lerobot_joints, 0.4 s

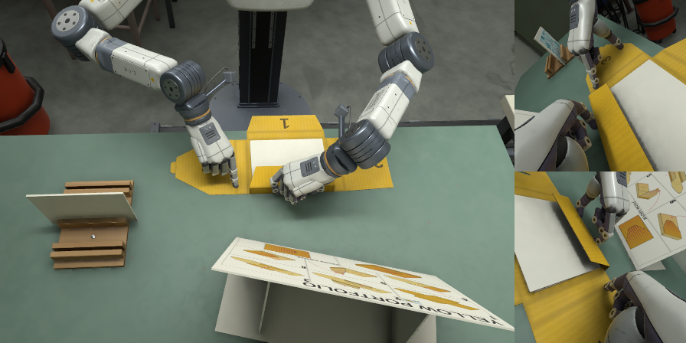R joints 62 46 -65 107 58 -66 25, 567 -141 10, 0 -1 -100, 85 53 0, 75, tips 15 -14 122, 16 109 122, 6 44 74, -10 40 67, -21 39 60. L joints 69 15 -55 58 86 -80 -54, 642 28 17, 1 0 -100, -3 100 0, 41, tips 12 -9 117, 14 -85 118, 6 -43 74, -10 -40 66, -21 -39 60. Torso joints 565. Camera 1067 -108 832, -50 5 -86, 5 100 3
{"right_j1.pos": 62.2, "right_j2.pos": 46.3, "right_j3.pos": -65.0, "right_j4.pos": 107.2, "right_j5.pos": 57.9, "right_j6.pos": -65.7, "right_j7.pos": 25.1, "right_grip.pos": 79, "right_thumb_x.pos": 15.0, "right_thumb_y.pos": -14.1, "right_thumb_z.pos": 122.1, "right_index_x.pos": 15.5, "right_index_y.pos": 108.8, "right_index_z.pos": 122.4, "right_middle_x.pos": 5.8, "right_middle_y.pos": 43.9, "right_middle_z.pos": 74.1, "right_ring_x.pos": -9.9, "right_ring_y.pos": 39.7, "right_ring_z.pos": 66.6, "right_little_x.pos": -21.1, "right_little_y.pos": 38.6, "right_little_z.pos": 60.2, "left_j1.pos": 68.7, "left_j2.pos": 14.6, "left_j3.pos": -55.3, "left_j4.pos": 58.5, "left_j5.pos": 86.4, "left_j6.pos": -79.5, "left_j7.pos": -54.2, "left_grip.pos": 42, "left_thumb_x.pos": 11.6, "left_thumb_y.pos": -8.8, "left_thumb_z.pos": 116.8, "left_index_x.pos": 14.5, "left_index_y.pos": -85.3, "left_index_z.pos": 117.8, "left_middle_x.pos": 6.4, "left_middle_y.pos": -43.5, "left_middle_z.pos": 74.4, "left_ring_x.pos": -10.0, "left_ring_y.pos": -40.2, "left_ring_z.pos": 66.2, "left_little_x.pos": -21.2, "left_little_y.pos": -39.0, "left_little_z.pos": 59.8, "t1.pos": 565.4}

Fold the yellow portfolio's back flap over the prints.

{"right_j1.pos": 59.9, "right_j2.pos": 46.7, "right_j3.pos": -65.7, "right_j4.pos": 107.1, "right_j5.pos": 55.6, "right_j6.pos": -62.9, "right_j7.pos": 25.8, "right_grip.pos": 63, "right_thumb_x.pos": 19.0, "right_thumb_y.pos": -6.1, "right_thumb_z.pos": 124.1, "right_index_x.pos": 15.5, "right_index_y.pos": 109.8, "right_index_z.pos": 121.4, "right_middle_x.pos": 5.8, "right_middle_y.pos": 43.9, "right_middle_z.pos": 74.0, "right_ring_x.pos": -9.8, "right_ring_y.pos": 39.6, "right_ring_z.pos": 66.9, "right_little_x.pos": -20.9, "right_little_y.pos": 38.5, "right_little_z.pos": 60.0, "left_j1.pos": 68.1, "left_j2.pos": 15.3, "left_j3.pos": -55.2, "left_j4.pos": 60.6, "left_j5.pos": 86.4, "left_j6.pos": -79.8, "left_j7.pos": -52.8, "left_grip.pos": 43, "left_thumb_x.pos": 17.7, "left_thumb_y.pos": -8.3, "left_thumb_z.pos": 116.8, "left_index_x.pos": 15.1, "left_index_y.pos": -85.5, "left_index_z.pos": 117.5, "left_middle_x.pos": 6.4, "left_middle_y.pos": -43.4, "left_middle_z.pos": 74.8, "left_ring_x.pos": -10.0, "left_ring_y.pos": -40.2, "left_ring_z.pos": 66.3, "left_little_x.pos": -21.2, "left_little_y.pos": -39.0, "left_little_z.pos": 60.4, "t1.pos": 564.2}
